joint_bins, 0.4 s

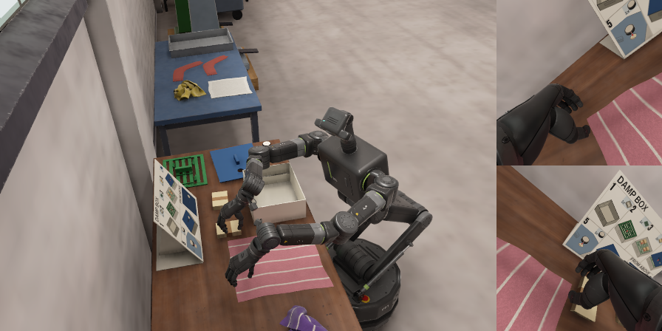R joints 111 5 -77 63 54 -96 73, 679 -14 100, -1 1 -100, 93 -36 -1, 40, tips 15 19 124, 21 74 126, 4 74 125, -12 75 122, -27 77 109. L joints 108 20 -64 34 75 -72 -10, 773 226 101, 0 0 -100, -93 37 0, 40, tips 15 -19 125, 21 -74 125, 4 -74 125, -12 -75 122, -27 -77 109. Torso joints 135. Base. Camera 1220 1210 1356, -38 -72 -58, -86 51 -7

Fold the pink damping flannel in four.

108 132 114 131 119 149 138 105 128 128 128 128 128 128 128 128 128 128 128 128 128 128 128 107 123 129 118 126 151 119 108 128 128 128 128 128 128 128 128 128 128 128 128 128 128 128 129 128 128 128
